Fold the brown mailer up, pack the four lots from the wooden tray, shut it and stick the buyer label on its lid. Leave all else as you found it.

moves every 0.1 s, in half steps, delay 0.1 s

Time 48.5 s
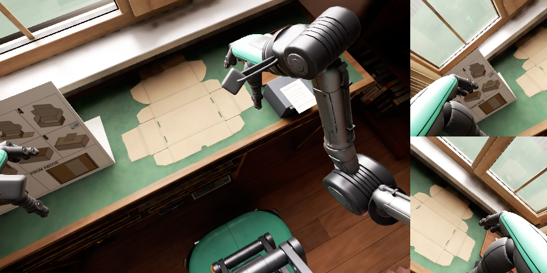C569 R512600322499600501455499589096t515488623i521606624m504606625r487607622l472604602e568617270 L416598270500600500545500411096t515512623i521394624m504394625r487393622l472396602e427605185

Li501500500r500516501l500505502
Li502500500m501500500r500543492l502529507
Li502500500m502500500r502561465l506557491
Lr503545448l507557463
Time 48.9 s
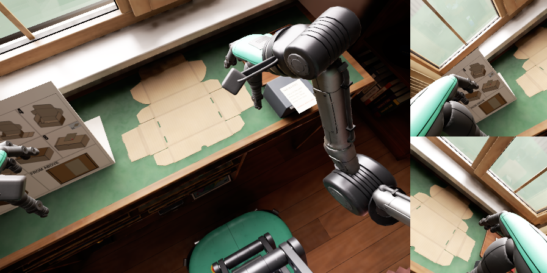C569 R512600322499600501455499589096t515488623i521606624m504606625r487607622l472604602e568617270 L416598270500600500545500411096t515512623i523395624m505394625r487428617l473417609e427605185

Ll504530455
Ll500506469
Ll500498489
Lr500500496l501499496
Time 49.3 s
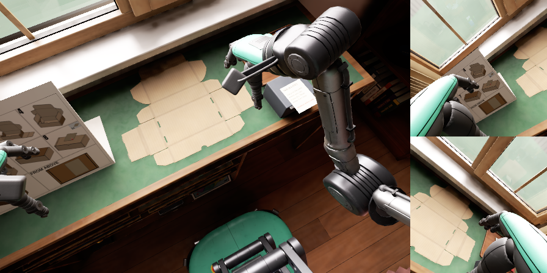C569 R512600322499600501455499589096t515488623i521606624m504606625r487607622l472604602e568617270 L416598270500600500545500411096t515512623i523394624m506394625r490460570l478462562e427605185

hold
Ri501500500m501500500r500484501l500495502 Lr500500498
Ri502500500r500456492l502471507
Ri502500500m502500500r502439465l506443491
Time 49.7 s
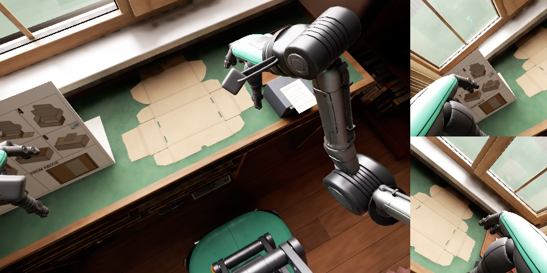C569 R512600322499600501455499589096t515488623i522605624m505606625r487595623l472599605e568617270 L416598270500600500545500411096t515512623i523394624m506394625r490460567l479461560e427605185

Rr503455448l507443463
Rl504470455
Rl500494469
Rl500502489
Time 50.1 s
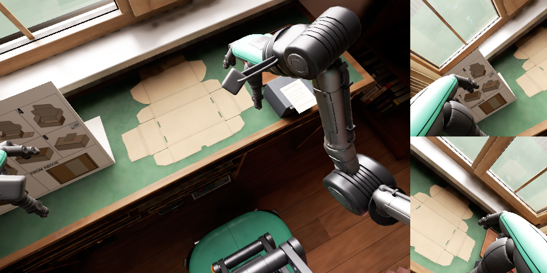C569 R512600322499600501455499589096t515488623i523606624m506606625r490539571l478538567e568617270 L416598270500600500545500411096t515512623i523394624m506394625r490460567l479461560e427605185

Rt510502501i498505498m498496500r500495496l503496497
Rt518512501i500511495m498483501r500499492l501499494
Rt514522503i501507497m498483501r500500492l500500493
Rt506537502i502506496m498489502r500501493
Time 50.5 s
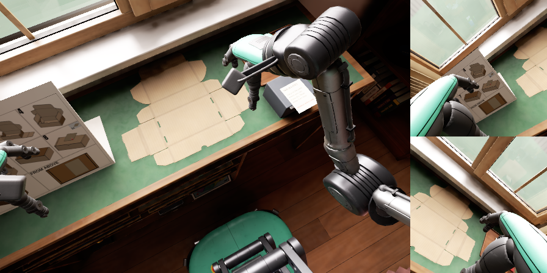C569 R512600322499600501455499589088t531500625i523614621m504592626r490537563l479537556e568617270 L416598270500600500545500411096t515512623i523394624m506394625r490460567l479461560e427605185

Rt501539498i501507496m499484498
Rt500540491i501509495m501484498
Rt501538485i501511493m502484497
Rt500534479i501509493m501485495
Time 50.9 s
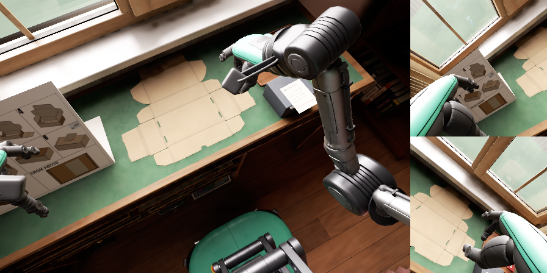C569 R512600322499600501455499589033t532550618i525624615m504573625r490537559l479538554e568617270 L416598270500600500545500411096t515512623i523394624m506394625r490460567l479461560e427605185

Rt500530475i501508493m500485494
Rt499521477i501510492m500486494
Rt500512485i501511490m500487493
Rt500505492i501509490m501487491
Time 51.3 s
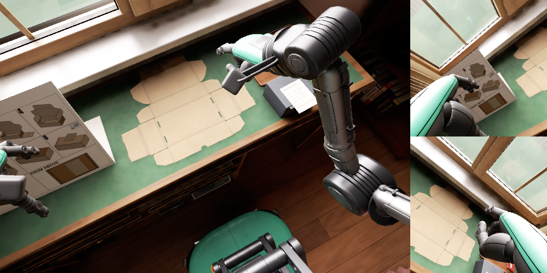C569 R512600322499600501455499589000t531581592i526635606m504556618r490537559l479538554e568617270 L416598270500600500545500411096t515512623i523394624m506394625r490460567l479461560e427605185

Ri501506493m501488491
Rm500489490
R502510506499500498500m500490490 L506510510498500501500t500496501i500507501m500504500
R507536518493500495500m500491489e533498511 L521536537495500504500t500490501i500508501m500510500
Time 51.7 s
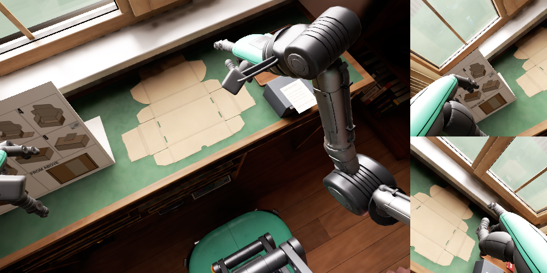C569 R512600322500600500455499589000t532583587i527643597m505539603r490537559l479538554e568617270 L416598271500600500545500411096t515511623i523397625m506395625r490460567l479461560e427605186

R514562530487498490500m500492489e558494522 L536560564490500506500t500492501i500507500m500512500
R519574539485498489500m500493488e555492519 L544572578488500507500t500494500i501505500m500505500
R519576539485498489500m500494488e535498507 L546570579489500509500t500497500i500502500
R517574536485498489500m500497491 L544572578489500509500t500486501i500507501m500506500r500499498l500500499
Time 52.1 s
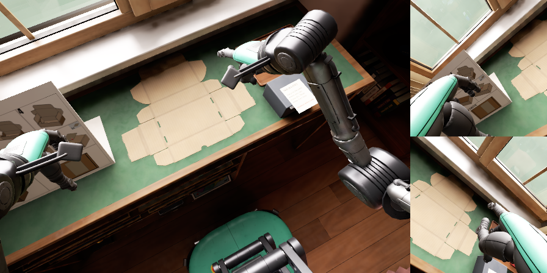C569 R515614328507599491454511588000t532583587i527643597m505529588r490537559l479538554e577616274 L423611284495600492545495411082t515501624i524405625m506404625r490460567l479461560e430606195

R515574534487498490500m500499493 L543572576491500508500t500497500i500502500m500501500r500499499l500501500
R514572535487498490500m500501495 L543570576491498508500t500502500m500501500l500501500
R517574536487498490500m500501495 L543570576491498508500r500500501
R518574537487498490500m500502496 L544570578489500509500i500499500l500499500
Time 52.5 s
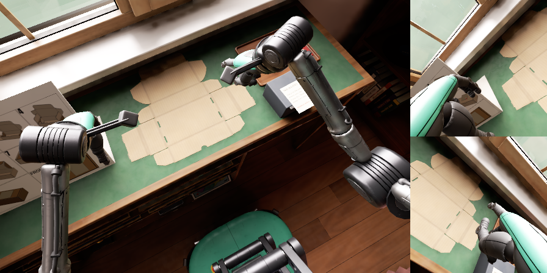C569 R518627334514597483454522586000t532583587i527643597m505528580r490537559l479538554e578616274 L430623297491598485546491412076t515498625i524408625m506407625r490459566l479462560e435607204

R515574537488498492500m500502496 L543574576489500509500
R507574536492500494500m500502496 L538574573491500508500
R498572535m500502496 L522578567495500507500
R494572536m500503496 L497586555498500504500
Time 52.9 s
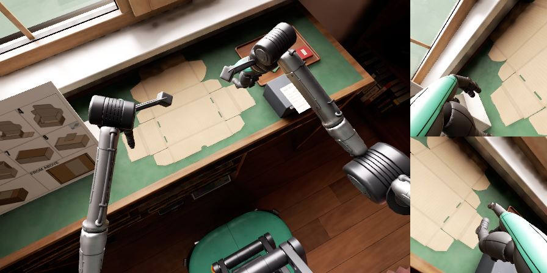C569 R520642341519595475455531584000t532583587i527643597m505531574r490537559l479538554e578615275 L438638312486596477547486413078t515500625i524407625m506407625r490460566l479461560e443607218

R492572538m500503496 L475594545
R491574539m500503496 L465600540
R493562532m500503496 L469584534
R495536519m500503497 L481550518
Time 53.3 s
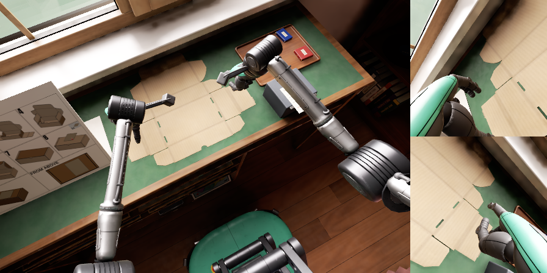C569 R519657349520595475455532584000t532583587i527643597m505535569r490537559l479538554e575614277 L434657321485596476547485413078t515500625i524407625m506407625r490460566l479461560e450605225

Rm500503497
Rm500503497
hold
hold
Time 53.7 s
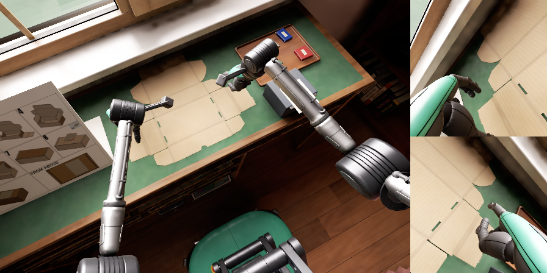C569 R518659351519595476455531584000t532583587i527643597m505539564r490537559l479538554e574613277 L432661322485596477547486413078t515500625i524407625m506407625r490460566l479461560e451604227

Rm500501500
R500508500 L500510503
R503530500 L498534504
R504548499 L497550503500502500500
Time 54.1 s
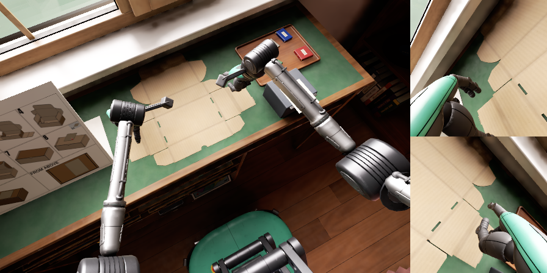C569 R518660351519595476455531584000t532583587i527643597m505540564r490537559l479538554e574613277 L432662323485596477547486413078t515500625i524407625m506407625r490460566l479461560e452604227

R504544499 L498546501
R500528500 L500528500
R499512498 L503512500
R499502498
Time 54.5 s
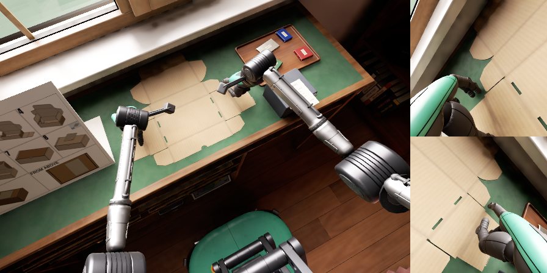C569 R519668351519595475455531584000t532583587i527643597m505540564r490537559l479538554e573614276 L432669323484596477546487412078t515500625i523408625m506407625r490460566l479461560e454604229

Li501499500
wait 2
Li502499500
R500502500 L500502497
Li502498500
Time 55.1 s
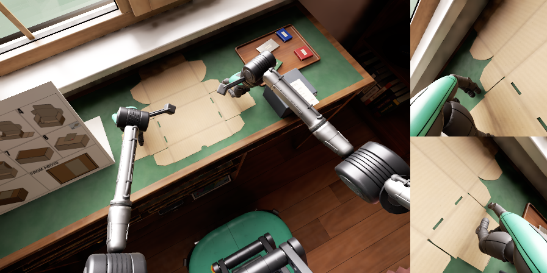C569 R519668350519595476455531584000t532583587i527643597m505540564r490537559l479538554e573614276 L432670323484596478546487412078t515500625i523407625m506407625r490460566l479461560e454605229

hold
R500502500
hold
Li502499500
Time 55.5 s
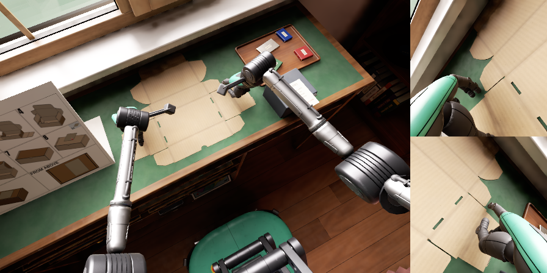C569 R519669350519595476455531584000t532583587i527643597m505540564r490537559l479538554e573614276 L432669323484596478546487412078t515500625i523407626m506407625r490460566l479461560e454605229

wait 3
R501502502
hold
R501502502 L502502499
R500502500
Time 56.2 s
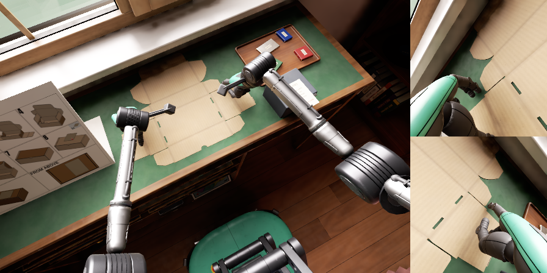C569 R519669351519595476455531584000t532583587i527643597m505540564r490537559l479538554e573614276 L432669323484596478546487412078t515500625i524407626m506407625r490460566l479461560e454605229

hold
R500502500
R500502500
hold
Li500499500
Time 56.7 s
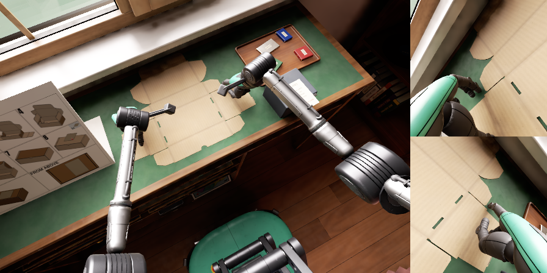C569 R519669351519595476455531584000t532583587i527643597m505540564r490537559l479538554e573614276 L432669323484596477546487412078t515500625i524406626m506407625r490460566l479461560e454605229

Ri500501500 Li500499499
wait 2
Li501500500
R500502500i500502497
Ri500504494 Li500501501
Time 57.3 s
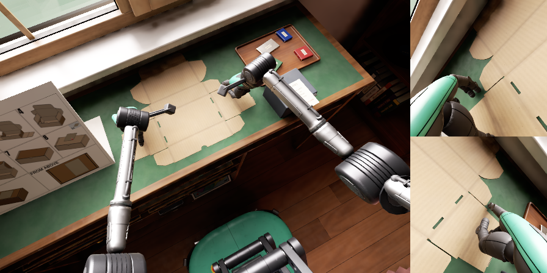C569 R519670351519595476455530584000t532583587i527645596m505540564r490537559l479538554e574614276 L432670323484596477546487412079t515500625i524406625m506407625r490460566l479461560e454605229

R500502500i500504494
R500502500i500499500
Ri500497504
Ri500496505
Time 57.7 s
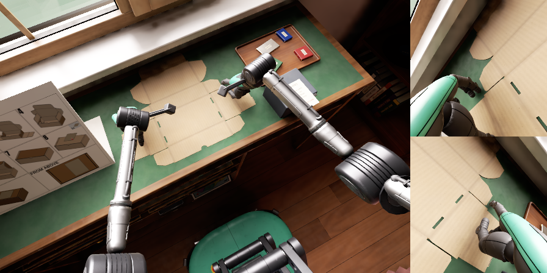C569 R519670351519595476455531584000t532583587i527646593m505540564r490537559l479538554e574614276 L432669323484596477546487412078t515500625i524406625m506407625r490460566l479461560e454605229

Ri500496505 L499502498i501501500
Ri500495507
hold
R502502496i500495506 L503502497
R498504486i500497503 L511502491i500502500
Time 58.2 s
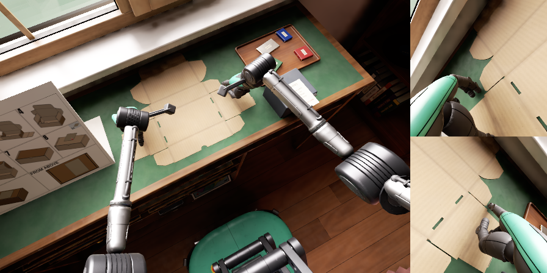C569 R519670351519595476455530584000t532583587i527643598m505540564r490537559l479538554e574615275 L432669323484596477546487412078t515500625i524406625m506407625r490460566l479461560e454605229

R501504473496500498500i501502497 L520504480
R508504460i502504494 L523504465499498498500
R516502450i503503494 L523506452
R519498448i503500499 L521506444i500502501
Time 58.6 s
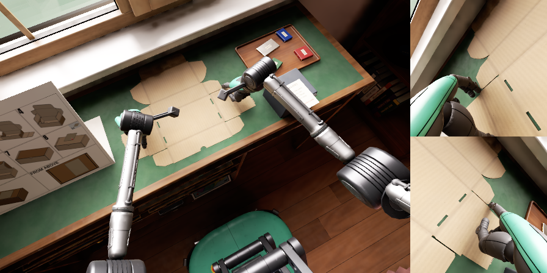C569 R519670346519595475455531584000t532583587i527646594m505540564r490537559l479538554e576617273 L435670320484596478546487412078t515500625i524406625m506407625r490460566l479461560e453608225

R519498448i502496505 L519506442
R518500446i500495508 L518506441
R513502444i498496506 L515508440i501505501
R512504443499498498500i496494507 L512508440
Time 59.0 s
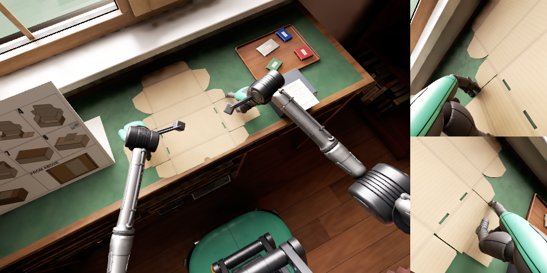C569 R523670336519595476455530584000t532583587i529646594m505540564r490537559l479538554e583622265 L439669310484596479547488412079t515500625i523404625m506407625r490460566l479461560e450614214

R509504443i495491510 L510508440494498500500i501506501
R507502442i496490510 L505508438
R501502445i499491509 L500506438
R497504443i503495505 L495506439i499507500
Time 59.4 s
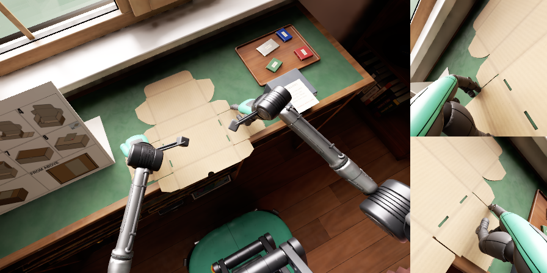C569 R525669325519595477455529584000t532583587i523641600m505540564r490537559l479538554e588625258 L442669299484596479547488413079t515500625i525405626m506407625r490460566l479461560e448618203

R489506444i508500499 L491506440
R482506444i512504494 L482506442
R480504454i513507491 L480504451i500501500
R484502472i512506491 L487504472i501500501
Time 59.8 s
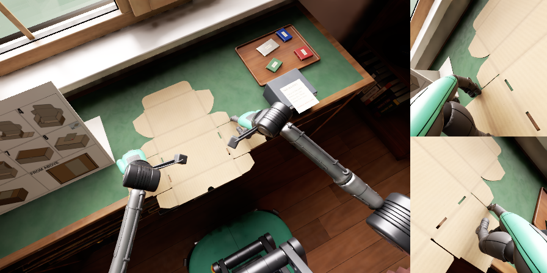C569 R524670314519595477455530584000t532583587i526641598m505540564r490537559l479538554e591627251 L440669287484596478548488413076t515500625i523410625m506407625r490460566l479461560e445619192

Ri509504493 Li502499501
Ri499500501 Li502499500
Ri491497506
Ri489495508 Li501498500
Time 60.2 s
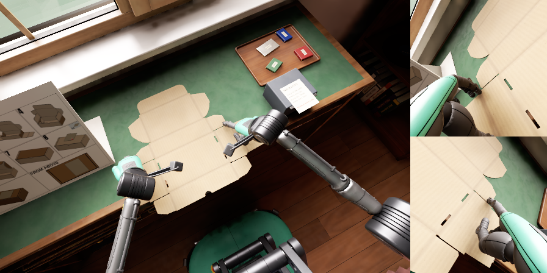C569 R522670311519595475455531584000t532583587i537648589m505540564r490537559l479538554e590627250 L438669284485596477548487413077t515500625i523410626m506407625r490460566l479461560e443619189

Ri487492510e507494512 Li501497500
R501502502i487492509e519490526 Li501497500
Ri489492508e525486533 Li501497500
R504490502i496494505 L498490504497504497500i501497500
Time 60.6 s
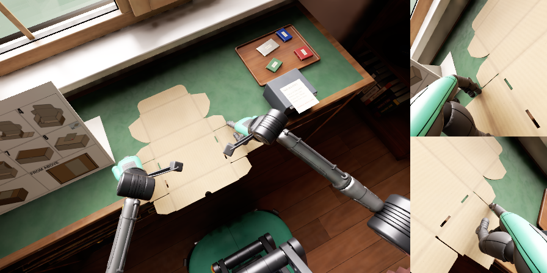C569 R521669311519595476454530584000t532583587i522643597m505540564r490537559l479538554e592626252 L438669284485596477548487413077t515500625i524409626m506407625r490460566l479461560e443618189

R504468499499498498500i506498501 L495468509498512494500i501496500
R506462482500494503500i512502497 L496460517499522490500
R512470461502488506500i509505495 L499468517500530487500i499500500
R518482443502486509500i503503497 L503480516498534486500i499501500
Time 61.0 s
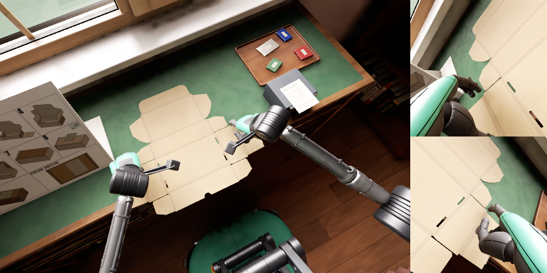C569 R523665309519595477452530582000t532583587i526640599m505540564r490537559l479538554e597625253 L438664286487597478538484409079t515500625i524405626m506407625r490460566l479461560e440616190

R518484441502484509500i499502499 L504484515497536484500
R516486442502484509500e552490469 L504484517499536483500i500501500
R512490443504486507500e552488469 L503486516500536484500
R505498441505488509500 L504486517500534484500
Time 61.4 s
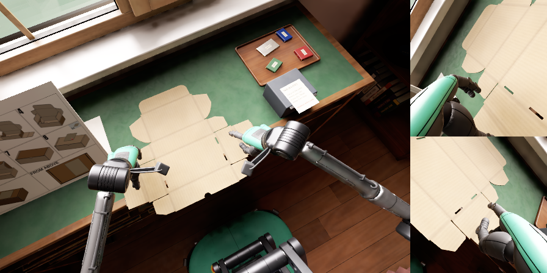C569 R526662299516597481443525578000t532583587i527644597m505540564r490537559l479538554e605624248 L439661289491597479516481403078t515500625i524406626m506407625r490460566l479461560e437614191

R497506437506490508500 L506488516498534486500
R493510438506492508500 L507488520498536486500
R490512438505494506500 L511494522497536490500
R491514440505494506500 L513500525496536493500
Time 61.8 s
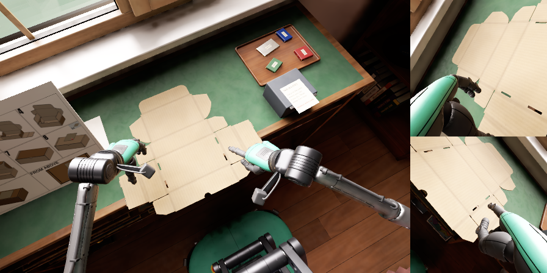C569 R525662287512598486436518575000t532583587i527643597m505540564r490537559l479538554e613622241 L440659292496598480490480403078t515500625i524407626m506407625r490460566l479461560e435611195

R491514440508492506500 L516504528497538497500
R493512438508492506500 L519504531496538498500
R493512438508492506500 L521506532496538498500
R490512438506492508500 L521506532496538498500
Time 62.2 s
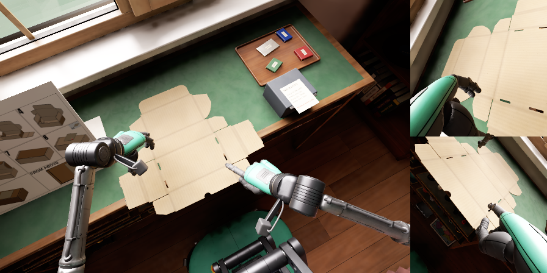C569 R524665275508599491432512572000t532583587i527643597m505540564r490537559l479538554e617621233 L443659298494597479464478409078t515500625i524407626m506407625r490460566l479461560e436609204

R490514438506492508500 L519506531497538500500
R485518445506494508500 L519506531497538500500
R480526451508498506500 L520506530497538500500
R472532458508500506500 L520506530496538498500
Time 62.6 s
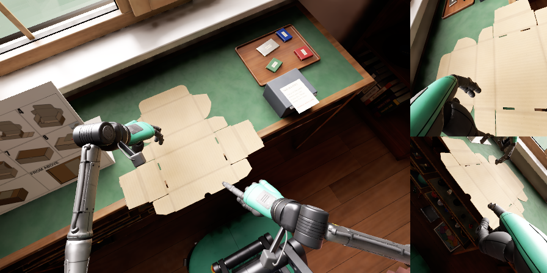C569 R521668263503600496428505569000t532583587i527643597m505540564r490537559l479538554e620619226 L447661304489597478441476423078t515500625i524407626m506407625r490460566l479461560e440606215

R469536460508500509500 L519506531496538498500
R468538464508498509500 L519506531496536498500
R468538464508500509500 L519506531497536500500
R470540473508500509500 L514512522497528500500
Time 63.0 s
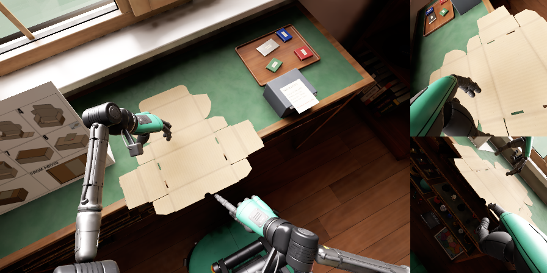C569 R515675256498600502427497569000t532583587i527643597m505540564r490537559l479538554e618620219 L450662311484596479423475442078t515500625i524407626m506407625r490460566l479461560e446600227

R470546483508500509500 L506520510
R472546498509500508500 L500526500
R470542504506500508500 L499526498
R470528520506500508500 L500526500
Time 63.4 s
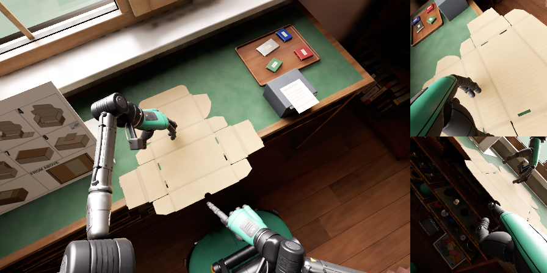C569 R508684252492599508428488568000t532583587i527643597m505540564r490537559l479538554e611622214 L452666313482596479416474452078t515500625i524407626m506407625r490460566l479461560e452595235

R470516536506500508500 L501528502
R479506534 L497526500m500498501
hold
Lm499494501
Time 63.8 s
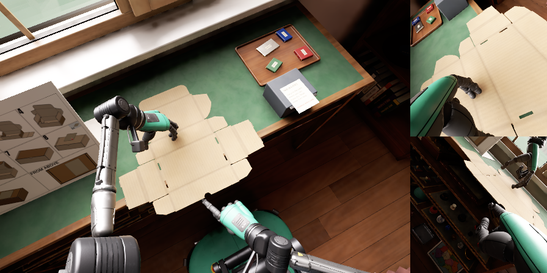C569 R503688257488599511428483568000t532583587i527643597m505540564r490537559l479538554e608624216 L453668314483597481416476452075t515500625i524409626m507411625r490460566l479461560e453594237

R498500504 Li499497500m499493501
Li499496499m499492501
Lm498491501
Li499496499m498490501
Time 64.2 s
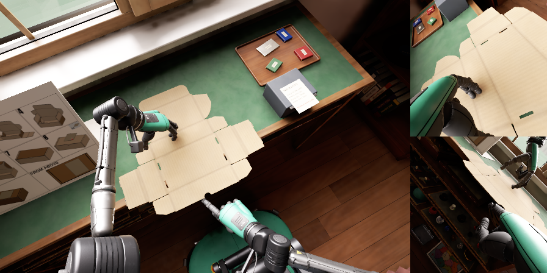C569 R503688257488599511428483568000t532583587i527643597m505540564r490537559l479538554e607624217 L453668314484597482415477452075t515500625i524409625m507411624r490460566l479461560e453594237

R497502505 L496522495i499495500m498489502
Li498495500
Lm498488502
R500500506 Lm498487502
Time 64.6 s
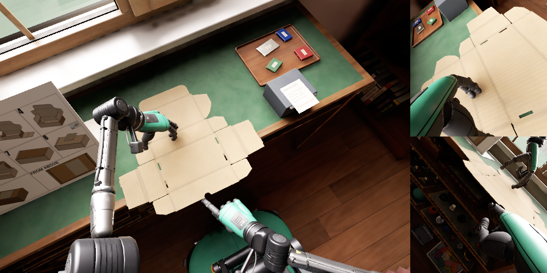C569 R503688258488599511428483568000t532583587i527643597m505540564r490537559l479538554e607624217 L453668314484597482415477452076t515500625i524408626m507410625r490460566l479461560e453595236

Li499495499
Li499495499m498486501
R498496504 Lm497485501
R497480505
R495464507 Lm497484501
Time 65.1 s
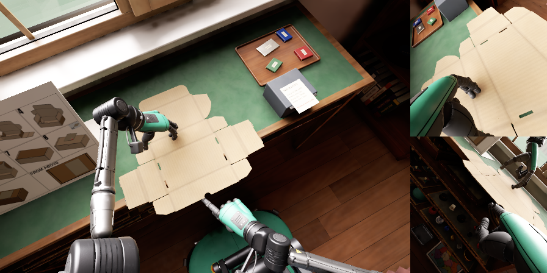C569 R503687258488599511428483568000t532583587i527643597m505540564r490537559l479538554e607624217 L453668314484597482415477452077t515500625i523406625m507410625r490460566l479461560e453595236

R495452507i500500499 Li500497500m497483501
R495448509i500501498 Lm497482501
R491440518497500497500i500502497 Li501498500
R486436527496500495500i501503496 Lm497481501
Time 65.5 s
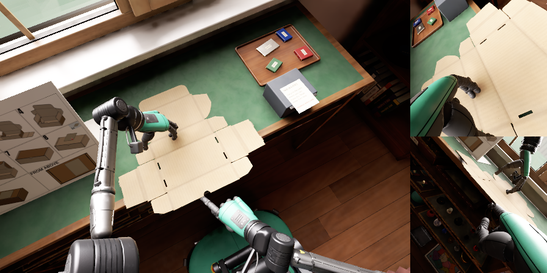C569 R502677259488599511428484568000t532583587i527642598m505540564r490537559l479538554e608624218 L452668314484597482415477452078t515500625i523405625m507409625r490460566l479461560e453595236

R482434538493500495500i501504496
R478438545492500494500i500502498 Lm497481500
R474440553i499501499 Li500499500
R472444557496500495500i497499501
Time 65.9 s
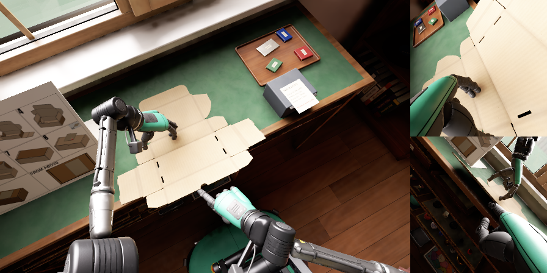C569 R500666264491599508428488568000t532583587i528645595m505540564r490537559l479538554e604626222 L452668314484597482415478452078t515500625i524405625m506408626r490460566l479461560e453595236

R474448559496500495500i497499501 Li500499500
R472450560493500495500i497499501e446514551 Li501500500m497481499
R470450561492502494500e447508573 Li500501500
R470452564491502492500i499503497e444502586
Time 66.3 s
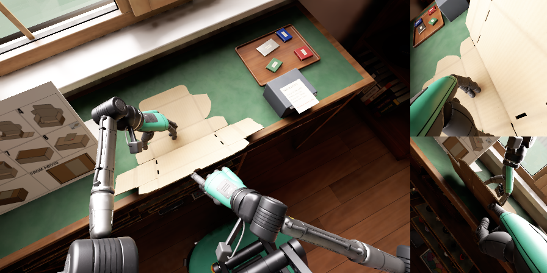C569 R495656274494600505427492568000t532583587i526641599m505540564r490537559l479538554e595629230 L452668314485597482415478451078t515500625i524405625m506407626r490460566l479461560e453595236

R470456567490502488500i500505494e443492600
R468460568487500487500i501506492e442482608
R467466572487500487500i503506491e445470612 Lm498481499
R469474565488502489500i504506492e450470586
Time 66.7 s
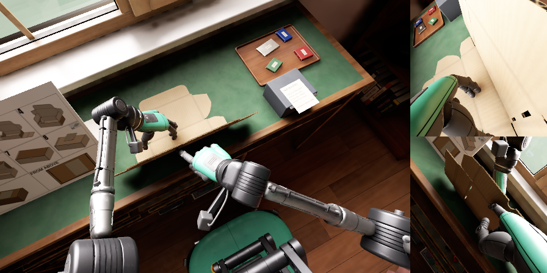C569 R490647285502600499427502568000t532583587i526644597m505540564r490537559l479538554e584628249 L452668314484597482416478451078t515500625i524406625m506407625r490460566l479461560e453595236

R479486544i503503496 Li500502501
R495498509i500499502
R518516469504500505500i497495507 Lm498480499
R532530439508500509500i495494508 Li499502500
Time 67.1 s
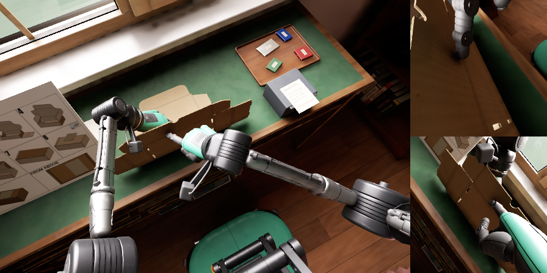C569 R486643293507600494428509569000t532583587i530647592m505540564r490537559l479538554e577624260 L452668314485597482415478452078t515500625i524406626m506407625r490460566l479461560e452595236

R539542425509500511500i493492509
R538544427509500511500i494494506
R534550432509500508500i496499500 Li500502500
R530552439506500508500i501506493 L499514496
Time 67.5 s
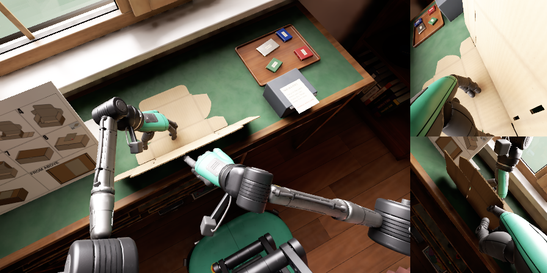C569 R493650279500600500427500569000t532583587i523637603m505540564r490537559l479538554e591627250 L452668314484597483416477451078t515500625i523407626m506407625r490460566l479461560e452595236

R522542455504500505500i504506493 L502484493495498504500
R515532472i504504496 L512458490500498500500i500499500m499481499
R510524481501500502500i503501499 L530454480509500489500m500496500
R509524477503500503500 L545466467520500480500m502514501
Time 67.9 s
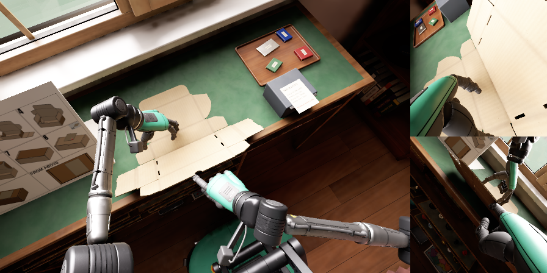C569 R498658270496600504428494569000t532583587i525643597m505540564r490537559l479538554e601627242 L453665313484597482416477451086t515500625i524408626m504389625r490460566l479461560e449598232

R511522475 L555478459523498475500m502517501e471554415
R511526475503500503500 L550486460522498476500m501512500
R510536478503500503500 L534506469m500505500
R512546480503500503500 L521528475505500493500
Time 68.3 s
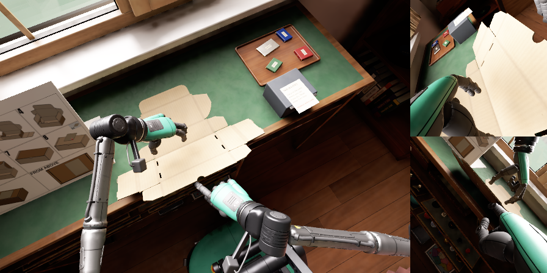C569 R500663265494600505428492569000t532583587i527643597m505540564r490537559l479538554e606626238 L464659306499600499414499448079t515500625i524407626m506405625r490460566l479461560e443609214

R512550480504500505500 L512534480
R510550478505500503500 L509534479
R510550478505500503500e515494487 L507532481
R507552484504500505500 L507530484
